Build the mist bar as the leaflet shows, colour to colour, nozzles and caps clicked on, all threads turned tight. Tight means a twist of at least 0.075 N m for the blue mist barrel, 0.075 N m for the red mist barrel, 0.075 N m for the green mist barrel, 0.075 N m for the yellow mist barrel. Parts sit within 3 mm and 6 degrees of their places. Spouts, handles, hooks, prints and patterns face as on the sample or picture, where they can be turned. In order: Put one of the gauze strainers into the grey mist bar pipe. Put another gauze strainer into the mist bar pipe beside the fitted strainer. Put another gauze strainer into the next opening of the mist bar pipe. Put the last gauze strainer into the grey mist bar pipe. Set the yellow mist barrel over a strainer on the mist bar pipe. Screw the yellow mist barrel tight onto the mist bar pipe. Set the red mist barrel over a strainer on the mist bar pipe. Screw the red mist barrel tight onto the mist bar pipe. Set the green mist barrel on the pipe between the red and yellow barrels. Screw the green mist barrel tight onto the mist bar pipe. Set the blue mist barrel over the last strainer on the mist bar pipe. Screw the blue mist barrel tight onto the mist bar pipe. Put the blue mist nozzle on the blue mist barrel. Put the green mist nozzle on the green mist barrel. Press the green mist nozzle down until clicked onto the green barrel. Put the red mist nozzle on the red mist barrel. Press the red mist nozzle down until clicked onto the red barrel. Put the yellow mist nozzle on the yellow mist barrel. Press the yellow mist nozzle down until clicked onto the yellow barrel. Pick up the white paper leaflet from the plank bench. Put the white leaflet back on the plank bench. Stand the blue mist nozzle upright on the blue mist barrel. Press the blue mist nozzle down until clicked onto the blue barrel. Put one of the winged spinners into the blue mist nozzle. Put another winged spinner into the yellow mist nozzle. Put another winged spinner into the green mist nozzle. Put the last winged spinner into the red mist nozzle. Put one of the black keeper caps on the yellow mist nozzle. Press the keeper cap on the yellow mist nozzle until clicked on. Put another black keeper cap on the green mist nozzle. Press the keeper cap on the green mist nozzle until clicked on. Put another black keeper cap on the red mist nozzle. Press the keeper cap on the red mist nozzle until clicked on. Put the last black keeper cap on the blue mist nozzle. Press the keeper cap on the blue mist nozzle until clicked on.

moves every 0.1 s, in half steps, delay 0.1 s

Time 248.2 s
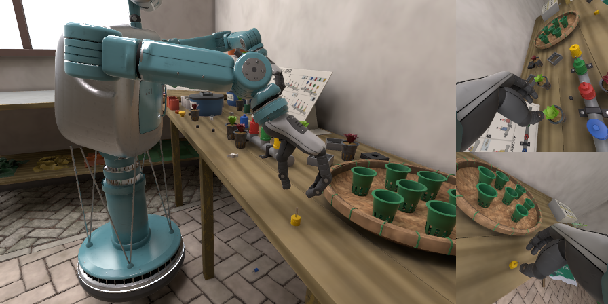C520 R535559363500600500586500449031t515524624i524570625m507570625e441500376 L541536512499600500417499556028t515475624i524432625m506431625e494486594

R498520501
R498542501501500497500
R500556500
R500556500
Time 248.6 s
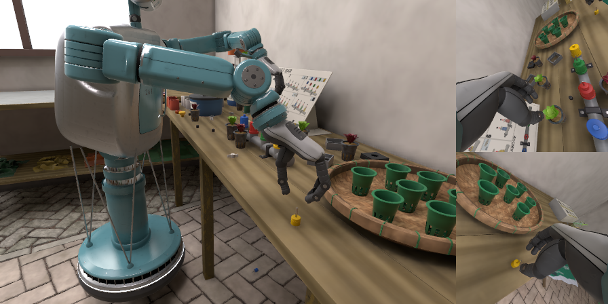C520 R534563364500600500586500449031t515524624i524570625m507570625e441502376 L540536512499600500417499556028t515475624i524432625m506431625e494486594

R500548500
R500536500
R500524500
R500516500
